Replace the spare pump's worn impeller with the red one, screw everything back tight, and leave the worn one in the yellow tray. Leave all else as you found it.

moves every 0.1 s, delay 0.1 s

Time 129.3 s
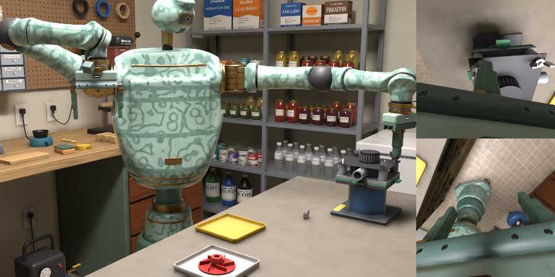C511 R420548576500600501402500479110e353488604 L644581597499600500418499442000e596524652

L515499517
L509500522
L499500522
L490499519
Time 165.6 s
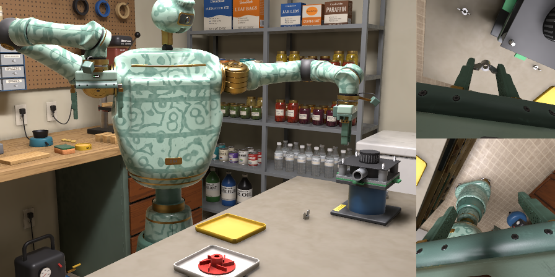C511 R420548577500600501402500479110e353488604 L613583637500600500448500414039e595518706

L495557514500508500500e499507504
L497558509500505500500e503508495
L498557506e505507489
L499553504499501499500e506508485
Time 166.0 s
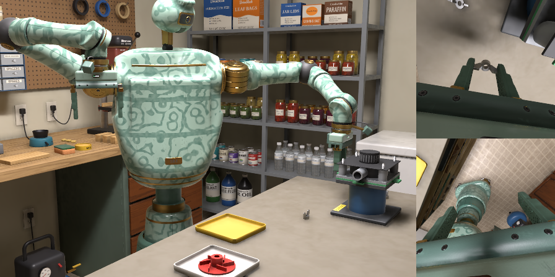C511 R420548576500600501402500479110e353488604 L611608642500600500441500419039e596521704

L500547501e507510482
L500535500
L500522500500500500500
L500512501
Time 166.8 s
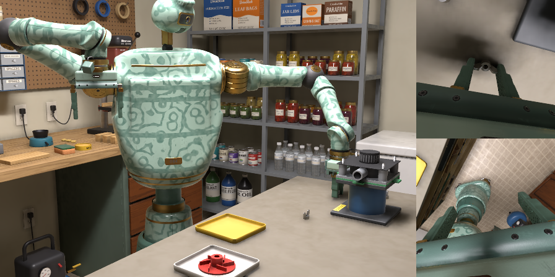C511 R420548576500600501402500479110e353488604 L611626642500600500440500420039e598525696

hold
L500500500
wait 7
L500500500500500500513
hold
hold
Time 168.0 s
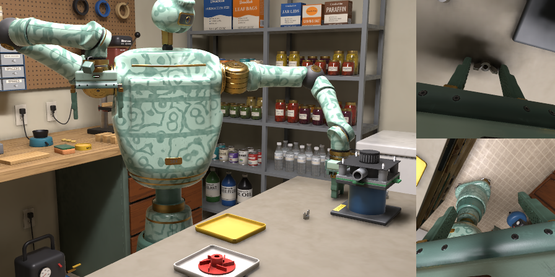C511 R420548576500600501402500479110e353488604 L611626642500600500440500420052e598525696

L500494501
L500486500
L500474499
L500461499
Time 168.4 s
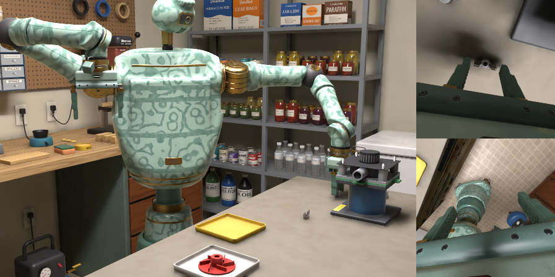C511 R420548576499600501402500479110e353488604 L611620642500600500440500420052e597524700

L500450497
L501444494500500500526
L502442490
L503443485e500499500
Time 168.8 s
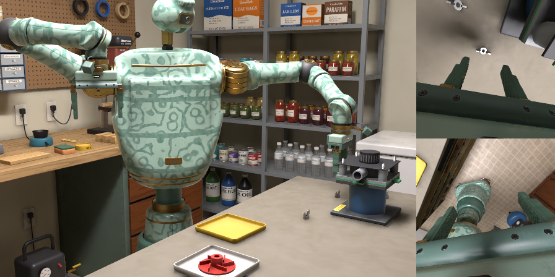C511 R420548576499600501402500479110e353488604 L612597640501600499440500420078e595519706

L505444479
L507447472
L508454465
L510460458
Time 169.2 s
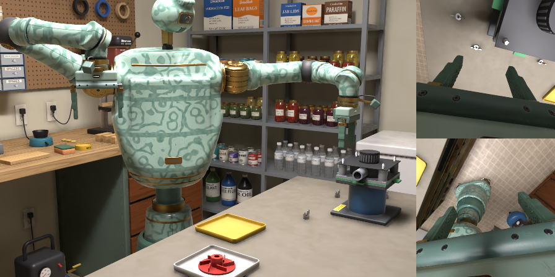C511 R420548576499600501402500479110e353488604 L615574628501600499441500420078e597520698

L511471452
L513481446500501501500
L512497449
L510514457
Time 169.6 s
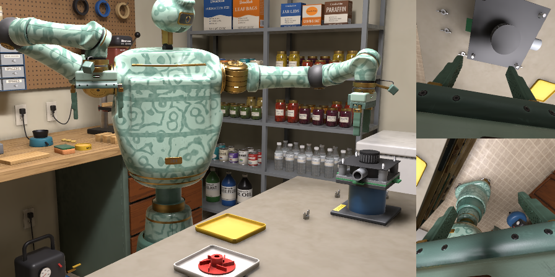C511 R420548576499600501402500479110e353488604 L620566607499600500440499420078e600525675

L506522472
L503523488
L501516498
hold
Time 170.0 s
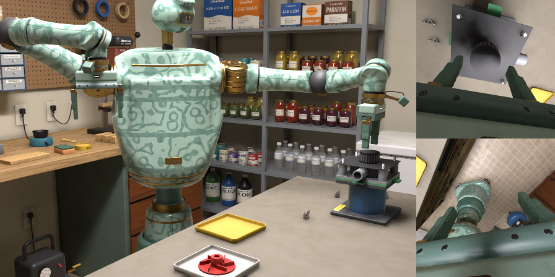C511 R420548576500600501402500479110e353488604 L622575600499600500440500420078e600529668

hold
L500500500
hold
L500505501
L500512501
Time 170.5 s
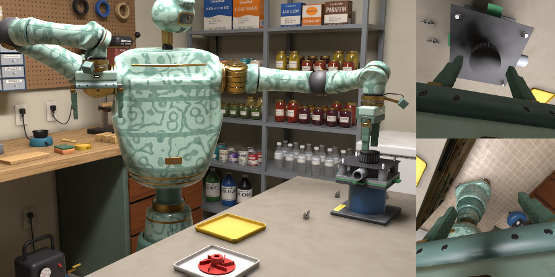C511 R420548576500600501402500479110e353488604 L622575600500600500440500420078e600529668

L500517500
L501520500
L500516500
L500508501
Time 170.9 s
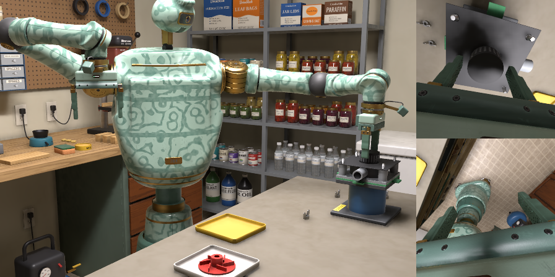C511 R420548576500600501402500479110e353488604 L622583600500600500440500420078e600531668

L500502501
hold
hold
L500499500500499500468
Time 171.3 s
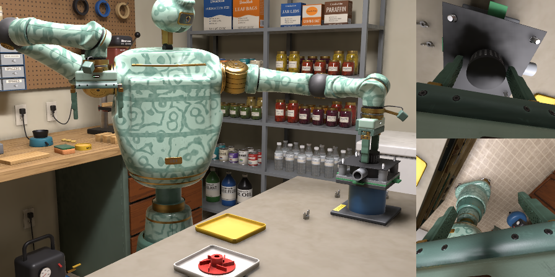C511 R420548576500600501402500479110e353488604 L622584600500600500440500420078e600531669

hold
hold
hold
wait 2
L499494500
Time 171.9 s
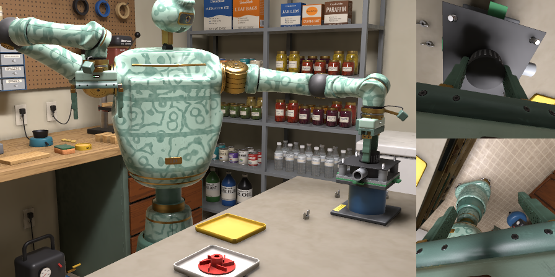C511 R420548576500600501402500479110e353488604 L622584600500600500441500420058e600531669

L499488500
L500483500
L499480501
L491478504
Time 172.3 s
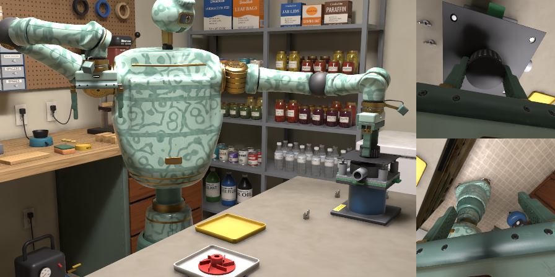C511 R420548576499600501402500479110e353488604 L622578600500600500441500420058e600530668

L481476507
L466479512
L453484516
L447493518
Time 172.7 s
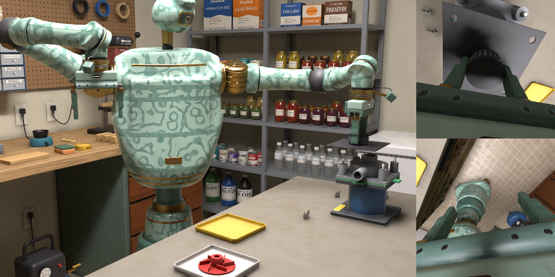C511 R420548576499600501402500479110e353488604 L609569604501600499441500419058e600527676

L445500519501501501500
L447507519
L447513518501500501500
L450521517
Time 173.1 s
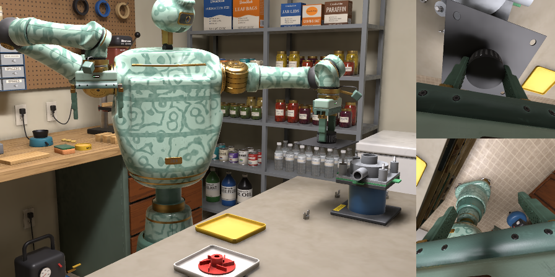C511 R420548576499600501402500479110e353488604 L586572612501600500440500420058e600525682

L453528516
L457535515
L463541513
L469547511500500500500
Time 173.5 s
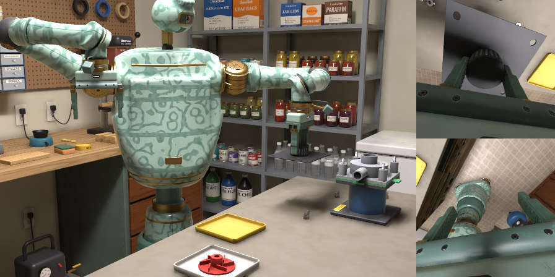C511 R420548576499600501402500479110e353488604 L568587618500600500440500420058e600527682

L476550509
L482554507
L488554505
L493549503e498517489
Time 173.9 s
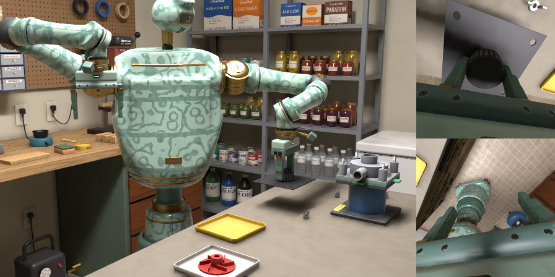C511 R420548576500600501402500479110e353488604 L560610621500600500440500420058e600536678

L497541502
L499530500
L500520501
L500511501
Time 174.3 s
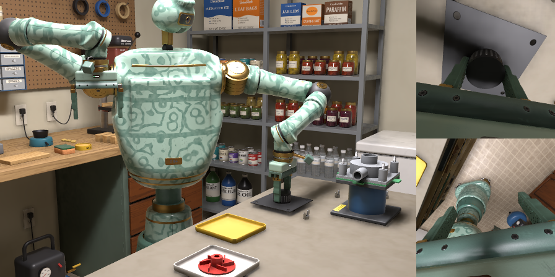C511 R420548576500600501402500479110e353488604 L559624621500600500440500420058e599541674

L500505501
L499502501
hold
hold
L500499500500500500500
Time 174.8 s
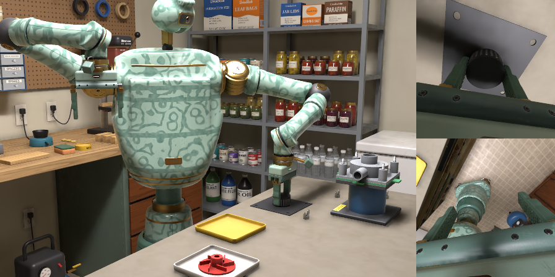C511 R420548576500600501402500479110e353488604 L559625621499600499440499420058e599541675

hold
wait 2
L500500500500500500518
hold
hold
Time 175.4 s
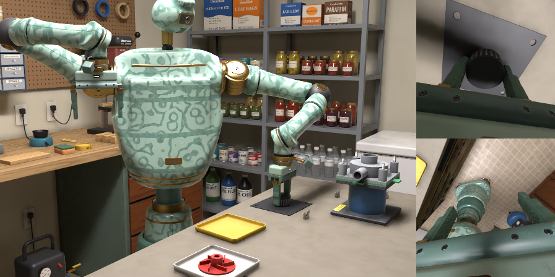C511 R420548576500600501402500479110e353488604 L559625621499600499440499420076e599541675

hold
L500499501
L500494501500500499500
L500487501
L502477500
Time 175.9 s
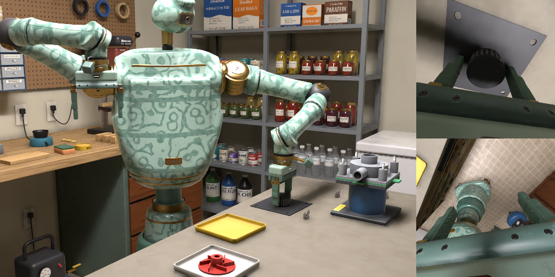C511 R420548576500600501402500479110e353488604 L559623621500600499440499420076e599540675

L504466498501500500500
L513459495
L524456491500500500492
L533456489
